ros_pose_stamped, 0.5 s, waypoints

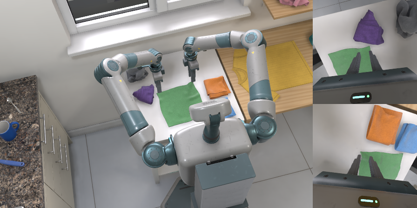R 629 -85 856, -11 0 -99, -99 -5 11, 33. L 606 122 861, -10 0 -99, 99 0 -10, 33. Base. Camera -530 254 2536, 52 -5 -85, -22 -97 -8
right_pose: {position: {x: 0.6290, y: -0.0852, z: 0.8563}, orientation: {x: 0.724, y: -0.688, z: -0.037, w: 0.038}}
right_gripper: {position: 0.0333}
left_pose: {position: {x: 0.6057, y: 0.1219, z: 0.8608}, orientation: {x: -0.707, y: -0.706, z: 0.037, w: 0.037}}
left_gripper: {position: 0.0332}
base: {forward: 0.0000, left: 0.0000, turn_left: 0.000}

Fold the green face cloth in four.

right_pose: {position: {x: 0.6319, y: -0.0775, z: 0.7960}, orientation: {x: 0.747, y: -0.663, z: -0.034, w: 0.038}}
left_pose: {position: {x: 0.6119, y: 0.1195, z: 0.7943}, orientation: {x: -0.688, y: -0.724, z: 0.037, w: 0.035}}
